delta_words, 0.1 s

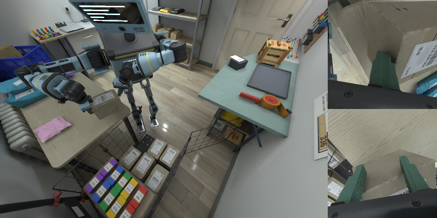R -480 553 468, -23 94 25, -51 -33 79, 54. L -319 548 588, -50 86 -9, -79 -49 -37, 0. Base. Camera 1490, -1 77 64, 100 2 0

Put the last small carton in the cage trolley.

R right 3 up 1 away 3 ccw 1 close 1 L left 3 up 3 near 4 tipnear 1 tipleft 1 open 1 B501501508
